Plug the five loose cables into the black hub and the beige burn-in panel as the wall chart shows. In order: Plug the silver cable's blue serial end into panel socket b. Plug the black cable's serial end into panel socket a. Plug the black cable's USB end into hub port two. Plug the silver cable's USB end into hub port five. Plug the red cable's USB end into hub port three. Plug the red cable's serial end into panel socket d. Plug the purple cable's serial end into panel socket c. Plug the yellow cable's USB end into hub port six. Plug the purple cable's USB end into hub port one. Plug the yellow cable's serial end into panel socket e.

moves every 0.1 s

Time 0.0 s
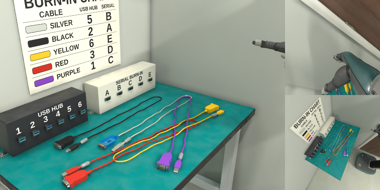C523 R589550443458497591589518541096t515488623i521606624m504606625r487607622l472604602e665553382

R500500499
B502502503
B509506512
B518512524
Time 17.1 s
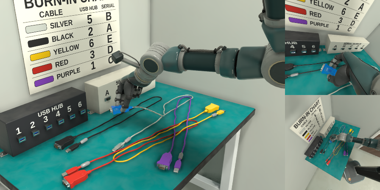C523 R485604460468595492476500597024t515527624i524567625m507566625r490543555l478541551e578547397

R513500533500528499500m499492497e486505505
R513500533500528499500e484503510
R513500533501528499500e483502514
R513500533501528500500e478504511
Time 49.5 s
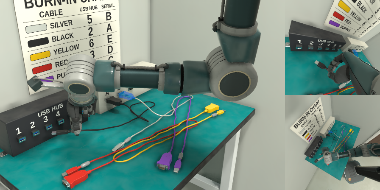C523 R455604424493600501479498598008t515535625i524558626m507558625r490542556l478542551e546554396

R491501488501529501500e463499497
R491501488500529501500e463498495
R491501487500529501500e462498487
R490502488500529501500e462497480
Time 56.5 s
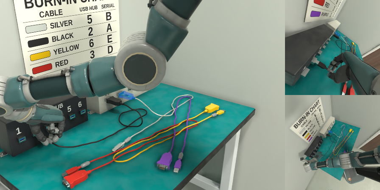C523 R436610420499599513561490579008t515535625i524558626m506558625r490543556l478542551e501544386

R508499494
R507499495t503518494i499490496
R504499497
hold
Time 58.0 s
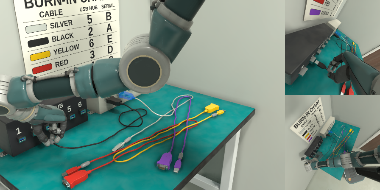C523 R437610420500599512560491580008t515534625i525557625m506558625r490543556l478542551e503545386

hold
hold
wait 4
R501499499499500500500
hold
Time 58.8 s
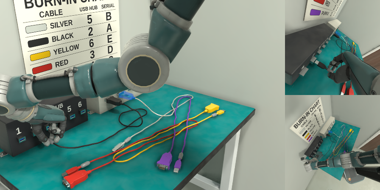C523 R437610420500599511560491580008t515534625i525557625m506558625r490543556l478542551e503545386

R500499500
R499499500
R499499501
R498499501
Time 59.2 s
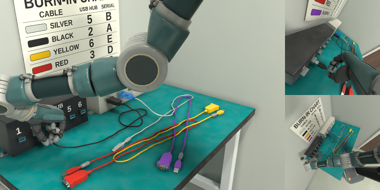C523 R436610421500599511560492580008t515534625i525557625m506558625r490543556l478542551e502544386

R498499501
R498499501
R498499502
R498498501
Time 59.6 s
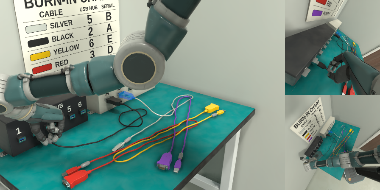C523 R435611421500599511560492580008t515534625i525557625m506558625r490543556l478542551e500543386

hold
hold
R499499500
Rt504522492i497489495m499490495
R497498501t505531487i496485493m499486493
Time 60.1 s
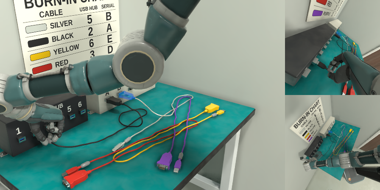C523 R435611421500599510560492580008t515534625i524557625m506557625r490543556l478542551e500543386

R496497502t505532486i496484493m499485492
R495497503
R495497504
R494497505
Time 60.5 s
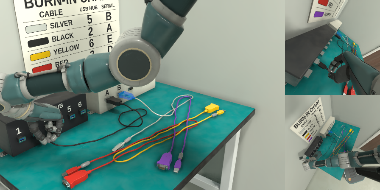C523 R434610422500599510560492580007t513535625i522557625m504557625r490543556l478542551e498542387

R493497505
R492497505
R492497506
hold
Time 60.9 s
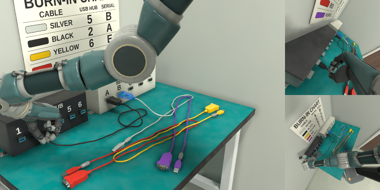C523 R433610423501599510560491580007t512535625i522557625m504557625r490543556l478542551e496541387

hold
hold
R497498501t504517495i499492497m501493497
R500498499t501500500i500500501m500499500
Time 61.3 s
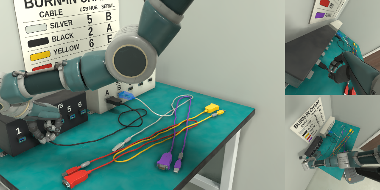C523 R433610423501599510560492580008t513534625i522557625m505557625r490543556l478542551e496541387

R501498498500499501500t500499500i500501500m500501500
R502499498t500499500i500501500m499501500
R502498498t500499499i500502499m500502499
R502497497t500498499i500502499m500502499
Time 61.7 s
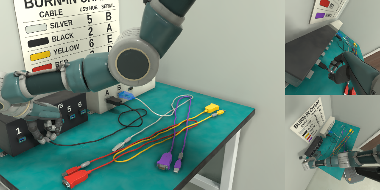C523 R433610423500600510559492580013t513532625i522560625m504560625r490543556l478542551e498542387

R503495497t501492500i500509500m500509500r500498503l500499503
R504493497t502493500i501509500m501508500r500497504
R507486496i501506501r500498506l501498506
R511481495501498501500i501501500m502501500r500499505l501499503
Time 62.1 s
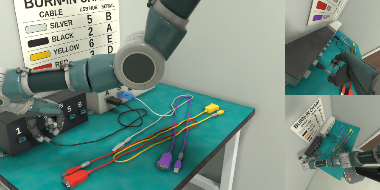C523 R435606422499599510559492580028t514525624i523569625m505568625r490540562l478540556e501544387

R520484499501491504500t501500500r500500504
R528490504500483507500l500500502e557523516
R535495509500478509500r500500502
R537498512500475511500r500500502
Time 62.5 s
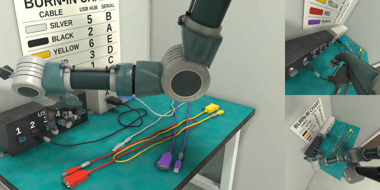C523 R446602424486599509538497592028t515525624i523568625m506568625r490540565l478539558e523552392

R537500513500474511500l500500502
R537500513500474512500
R536499512500474512500l501500501e576485536
R536499512500474511500e572475539
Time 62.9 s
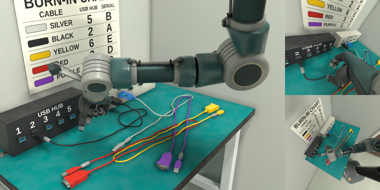C523 R461602429469595499501501600027t515525624i523568625m506568625r490540566l479539559e556551404

R535501513501474508500e563468538
R535503512502474504500e552463537
R533505511504474497500e537462538
R531508511506475492500e522463539
